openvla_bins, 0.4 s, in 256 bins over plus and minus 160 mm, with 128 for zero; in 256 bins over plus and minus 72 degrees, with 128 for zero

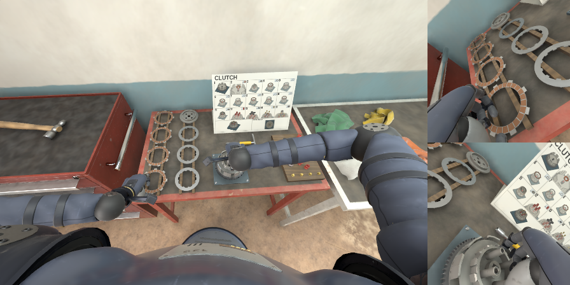R 76 78 675, 10 58 81, -7 -81 58, 46, tips 15 6 124, 15 91 125, 6 44 63, -10 42 56, -22 41 51. L -272 198 635, 0 58 82, 7 81 -58, 15, tips 17 -26 106, 17 -68 107, 6 -43 74, -10 -40 66, -22 -39 60. Base. Camera 1475, 0 -58 -82

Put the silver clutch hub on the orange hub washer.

128 136 138 128 128 128 83 128 128 128 128 128 128 128 128 128 128 128 128 128 128 128 128 128 128 128 128 128 40 128 128 128 128 128 128 128 128 128 128 128 128 128 128 128 128 128 128
